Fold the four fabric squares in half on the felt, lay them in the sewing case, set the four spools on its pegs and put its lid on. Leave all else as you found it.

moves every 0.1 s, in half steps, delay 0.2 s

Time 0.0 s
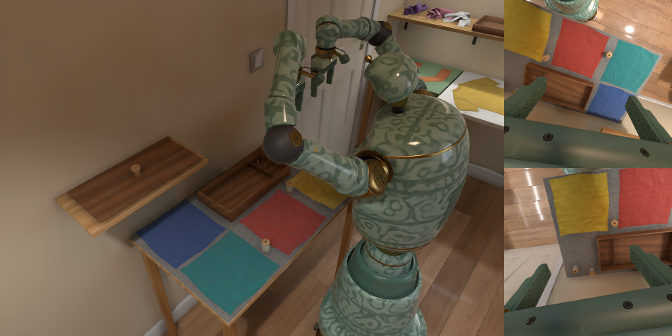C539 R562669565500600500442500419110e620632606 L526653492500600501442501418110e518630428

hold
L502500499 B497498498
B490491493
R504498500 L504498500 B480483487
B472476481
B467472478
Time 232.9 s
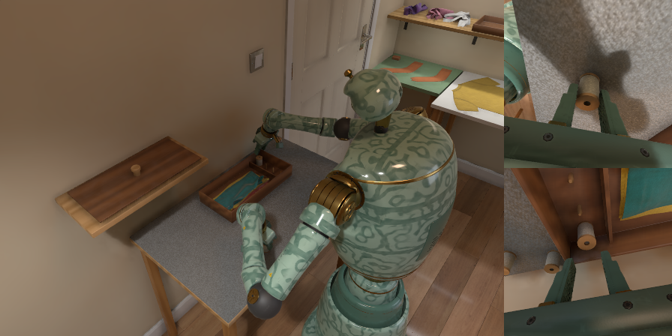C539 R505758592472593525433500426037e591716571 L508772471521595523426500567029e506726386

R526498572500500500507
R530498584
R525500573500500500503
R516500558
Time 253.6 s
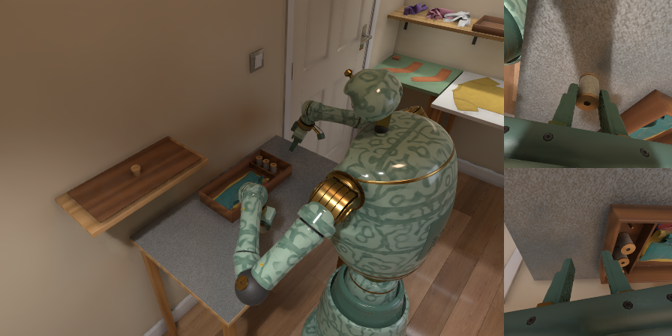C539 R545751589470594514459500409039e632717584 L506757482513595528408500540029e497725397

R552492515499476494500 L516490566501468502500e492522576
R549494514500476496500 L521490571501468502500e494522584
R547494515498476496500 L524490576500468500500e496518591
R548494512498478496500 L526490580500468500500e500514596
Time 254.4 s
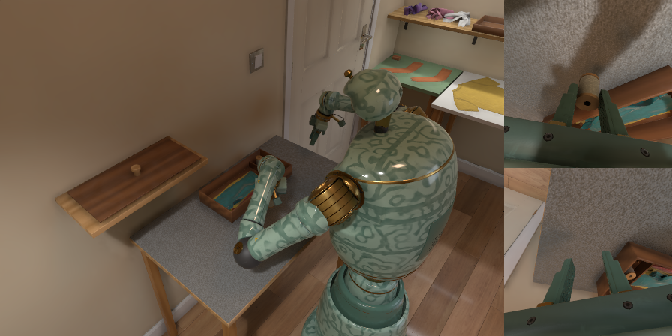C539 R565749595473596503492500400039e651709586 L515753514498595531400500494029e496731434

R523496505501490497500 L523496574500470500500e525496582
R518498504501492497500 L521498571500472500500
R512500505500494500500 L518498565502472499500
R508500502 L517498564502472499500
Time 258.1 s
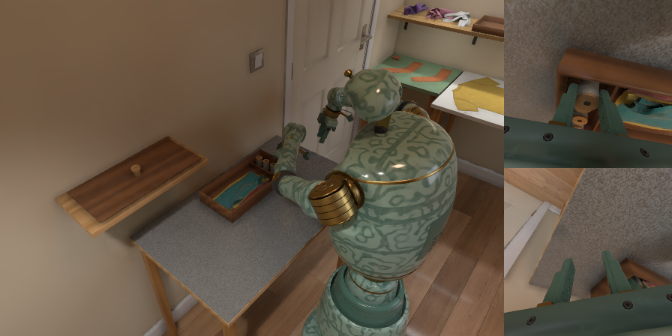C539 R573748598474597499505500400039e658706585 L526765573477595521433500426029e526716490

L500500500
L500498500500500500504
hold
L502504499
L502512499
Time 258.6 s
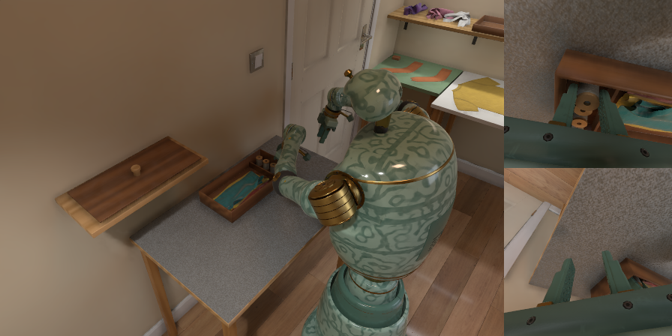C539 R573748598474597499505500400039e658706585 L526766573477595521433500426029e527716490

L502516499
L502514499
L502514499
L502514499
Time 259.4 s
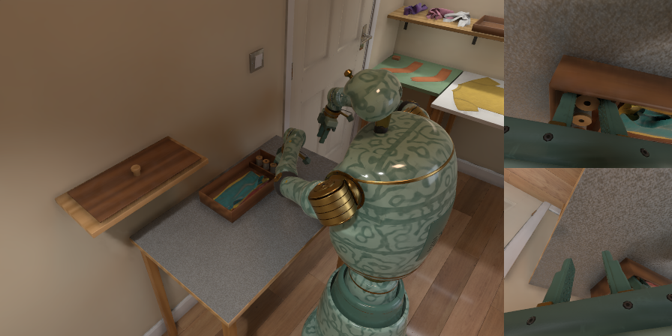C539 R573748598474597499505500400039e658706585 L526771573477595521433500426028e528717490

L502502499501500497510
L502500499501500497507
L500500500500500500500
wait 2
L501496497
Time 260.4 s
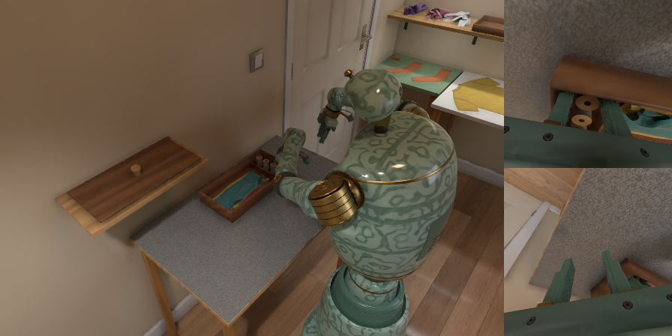C539 R573748598474597499505500400039e658706585 L526769573477595521433500426035e527717490

L498426496500500500505
L495432491e483484502
L488438482500498500504
L480440472
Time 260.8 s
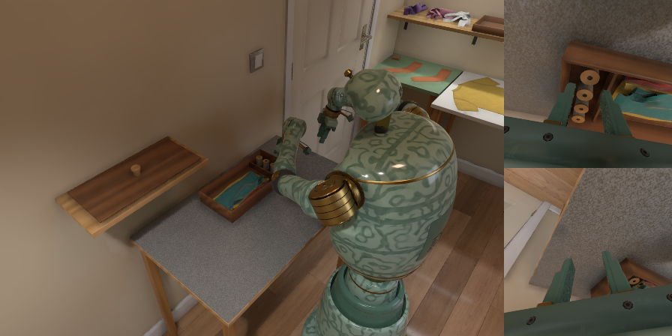C539 R573748598474597499505500400039e658706585 L526754572478595521433501426040e524714490

L472442461498500501503
L467442452e446490477
L461444442500500500504e430482468
L454444434e411466460
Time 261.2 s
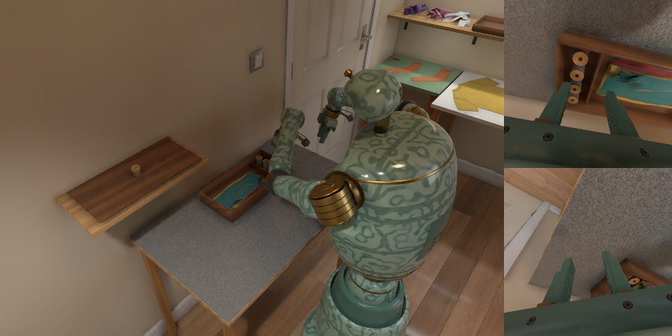C539 R573748598474597499505500400039e658706585 L522741566478595521433501426047e516713487

L450446427498500501504e397442450
L446448418e395432439
L456460433
L480482463
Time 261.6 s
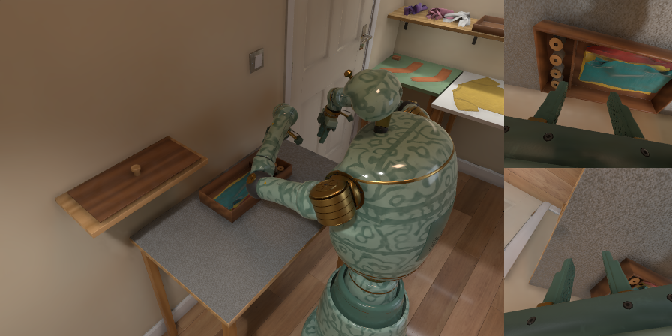C539 R573748598474597499505500400039e658706585 L512729551476595522433500426055e496703475

hold
hold
L500500500
hold
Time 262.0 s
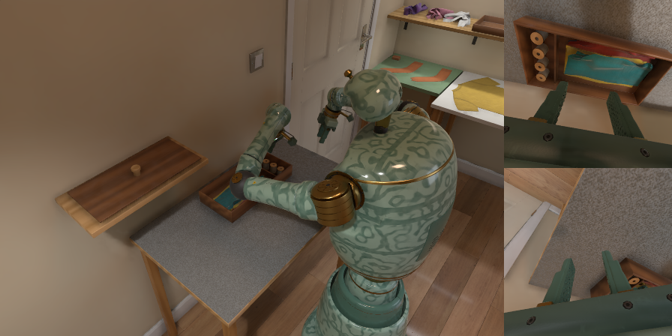C539 R573748598474597499505500400039e658706585 L508726544477595521433500426055e492701472

hold
L500498500
hold
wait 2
L479468479
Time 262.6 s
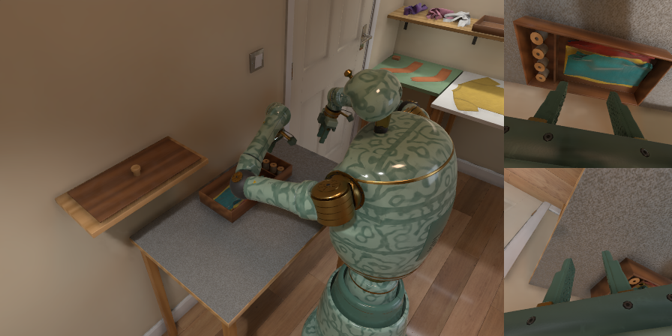C539 R573748598474597499505500400039e658706585 L508726544477595521433500426055e492701472

L460438460e455434463
L451424452
L451426452499500498503
L451430452
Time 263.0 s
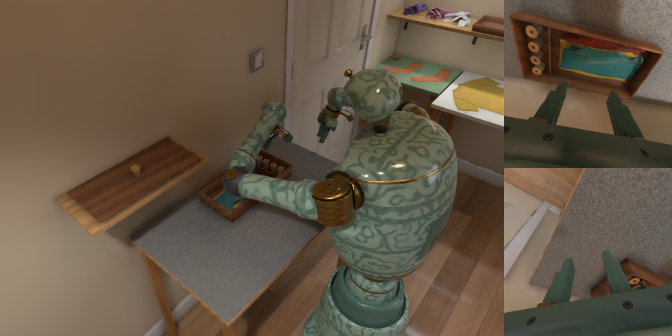C539 R573748598474597499505500400039e658705585 L501715538477595521433500426055e485690466

L449434453
L446440452
L446444452
L444450453
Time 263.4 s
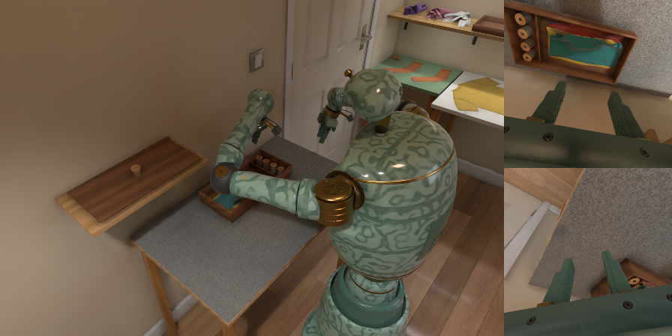C539 R573748598474597499505500400039e658706585 L490701528478595521433501426058e478679455

L444456453
L442462452
L442468452498500501503
L439474452
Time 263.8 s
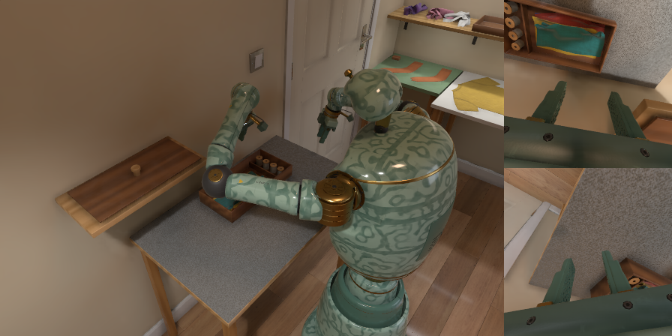C539 R573748598474597499505500400039e658706585 L478692518478595521433501426058e475673444

L436478451
L432482451e494486448
L426482449
L423482451
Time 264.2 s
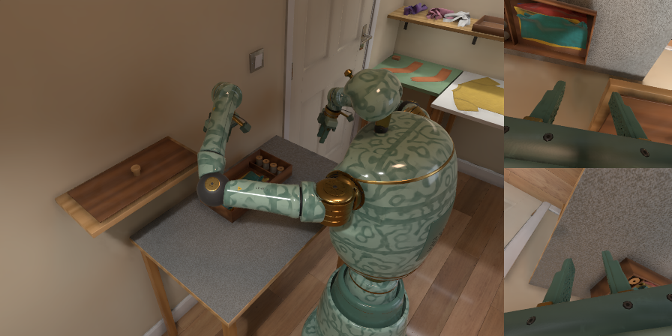C539 R573748598474597499505500400039e658706585 L465687507478595521432500426061e473671433

L422484454
L420486455500498500503
L420486455
L424488458e500510496
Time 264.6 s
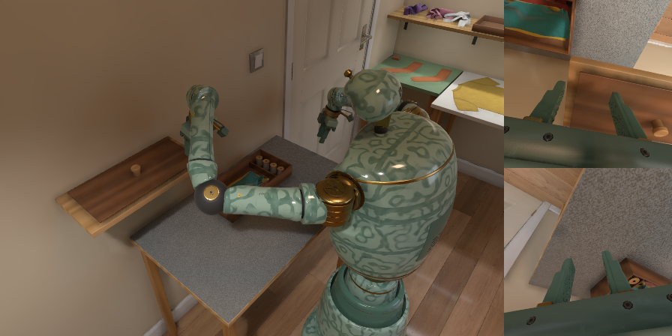C539 R573748598474597499505500400039e658706585 L448683497478595521433501426062e473671426

L426492461
L429496466
L433496471
L438496475
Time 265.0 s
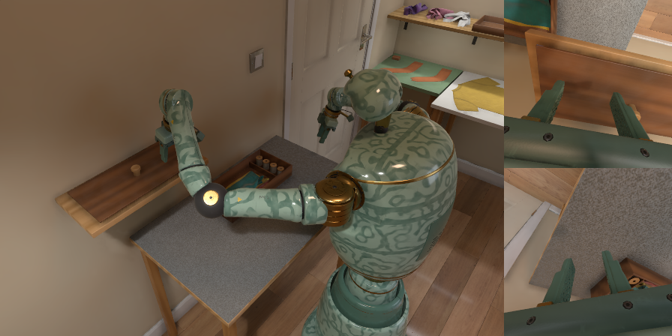C539 R573748598474597499505500400039e658706585 L432682488478595521433501426064e473672426

L440498478499500503500
L443500484
L447500486
L449502490
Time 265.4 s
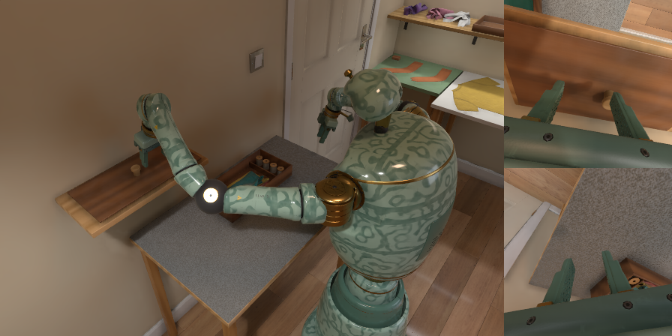C539 R573748598474597499505500400039e658706585 L420682483478595521433501426064e473672429

L454504491
L473504497
L491500500
hold
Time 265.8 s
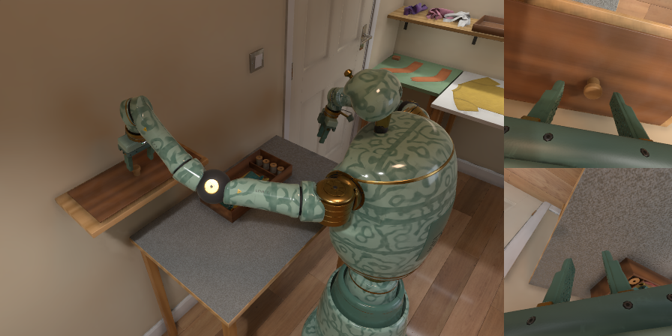C539 R573748598474597499505500400039e658706585 L409683480478595521433501426064e474668436

hold
hold
L500498500
L498504501500500500495
L493518504
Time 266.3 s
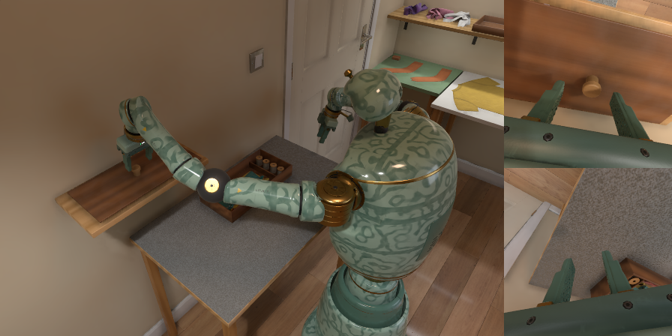C539 R573748598474597499505500400039e658706585 L409683481477595521433500426064e474669436

L487528505500500500496
L485530506
L485530506500500500495
L485530506
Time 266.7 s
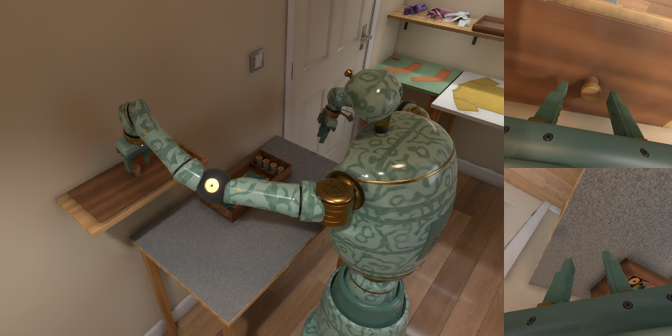C539 R573748598474597499505500400039e658706585 L407687481477595521433500426055e474670438

L489524504
hold
L500500500
hold
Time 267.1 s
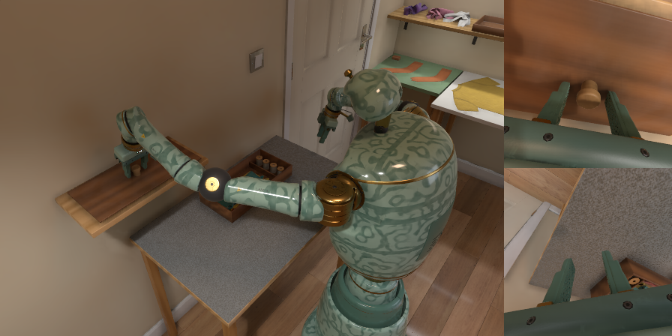C539 R573748598474597499505500400039e658706585 L404693483478595520433500426050e474671439

hold
hold
L502498499500500500475
hold
hold
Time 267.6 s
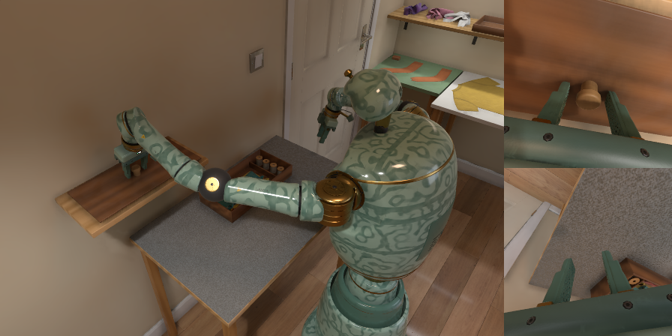C539 R573748598474597499505500400039e658706585 L404693483477595521433500426050e474671440

hold
L500500500500500500490
L500500500500500500490
L500500500500500500490
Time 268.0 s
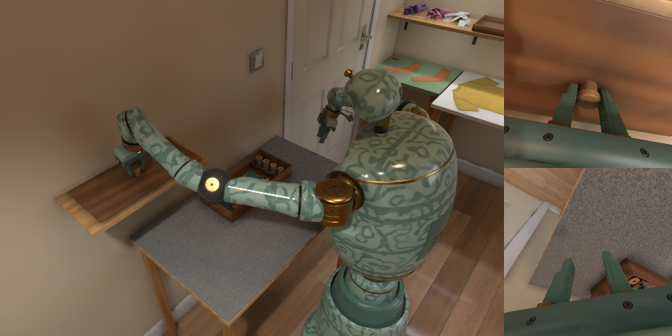C539 R573748598474597499505500400039e658706585 L404693483477595520433500426029e474671440

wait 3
L504490498
L505482497
L507476496
L510474497
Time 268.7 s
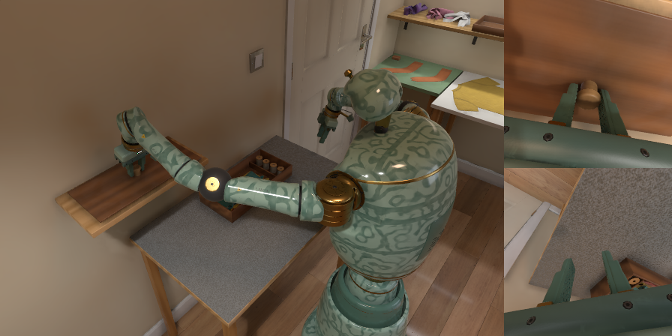C539 R573749598474597499505500400039e658706585 L404692483477595520433500426029e474671439

L510472497
L508474498
hold
L504492498
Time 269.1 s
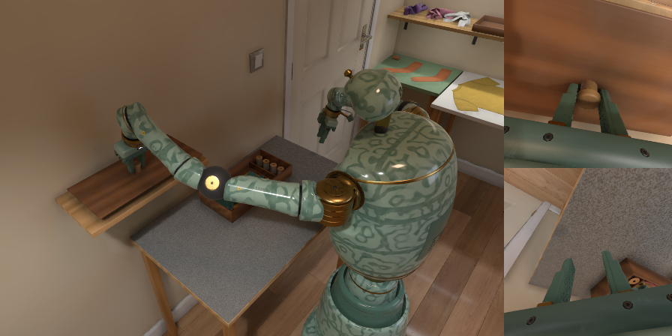C539 R573748598474597499505500400039e658706585 L406687482477595520433500426029e475668439

hold
L502496499
hold
hold
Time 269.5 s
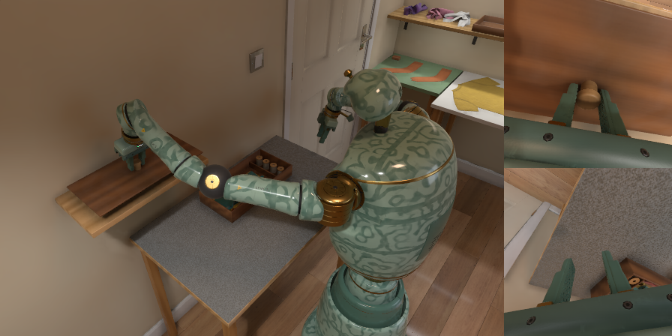C539 R573748598474597499505500400039e658706585 L406686482478595520433500426029e475668439

L504496500
hold
hold
hold
L523494512
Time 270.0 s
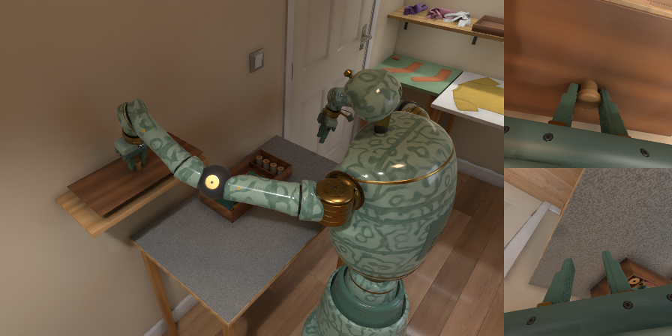C539 R573748598474597499505500400039e658706585 L407686482477595520433500426029e474668439

L544494526
L554494532
L555494534
L555494534
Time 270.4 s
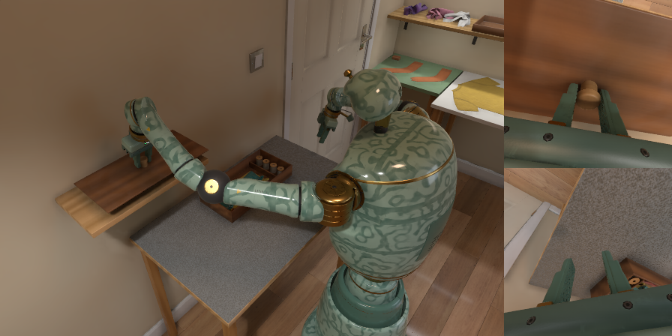C539 R573748598474597499505500400039e658706585 L414686487477595520433500426029e474672437

L555496534
L553496534
L553496534
L553496537
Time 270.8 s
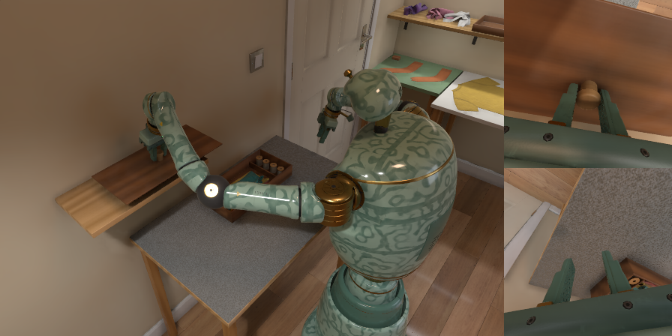C539 R573748598474597499505500400039e658706585 L425686495477595520433500426029e474674436

L553494537
L554494539
L554496539
L552496540e504500520
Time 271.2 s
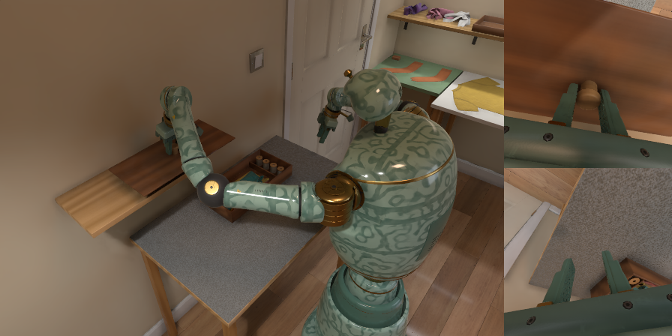C539 R573748598474597499505500400039e658706585 L435685503477595520433500426029e474673437

L550496541
L551496543
L553496546
L557496549501500502500
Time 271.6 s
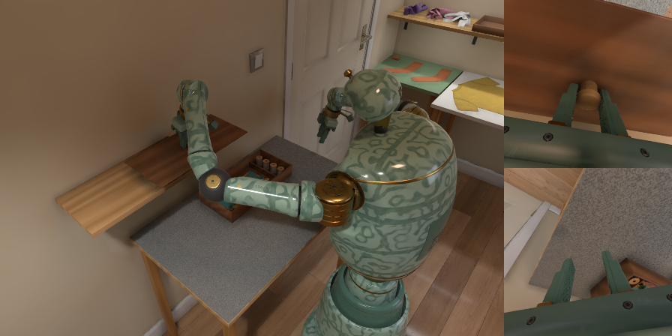C539 R573748598474597499505500400039e658706585 L446685512478595520433500426029e475672443

L559498552
L560498554e514496547
L560496554
L562498555502502499500
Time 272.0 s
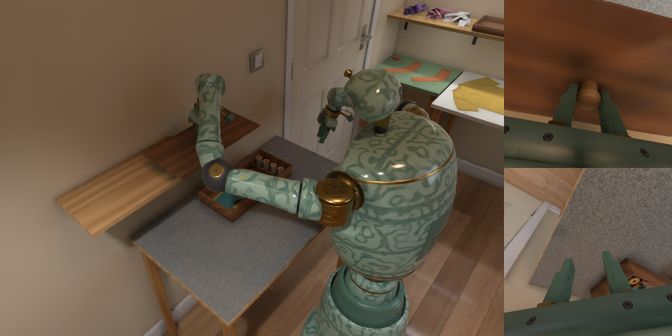C539 R573748598474597499505500400039e658706585 L458685524477595520433500425029e477670451

L561498556
L560500554
L557498553
L554498548e528496551
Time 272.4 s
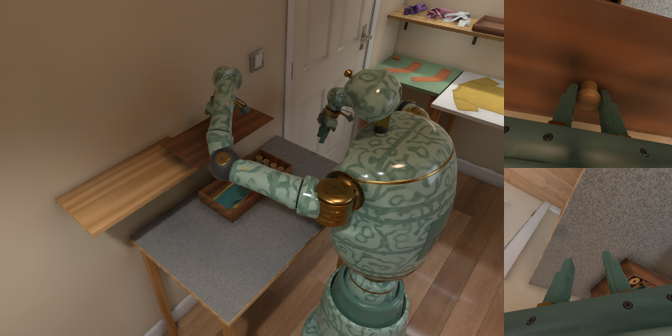C539 R573748598474597499505500400039e658706585 L471686536477595521433500426029e482668461

L550500545
L546502541
L539500538
L534500532
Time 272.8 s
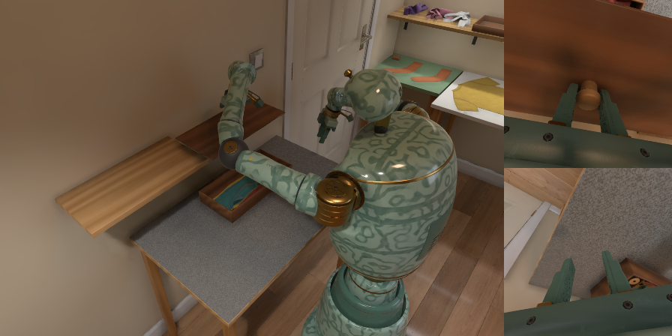C539 R573748598474597499505500400039e658706585 L481687547477595521433500426029e487667471

L527504524
L521510518
L518518515
L518530515
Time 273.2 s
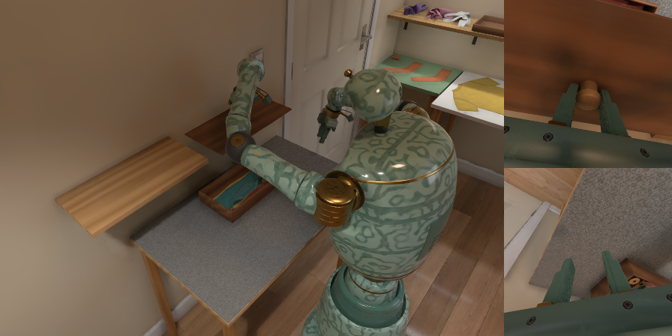C539 R573748598474597499505500400039e658706585 L487688553477595521433500426029e491667476

L517542514
L515550510
L511554508
L509554504e502544504
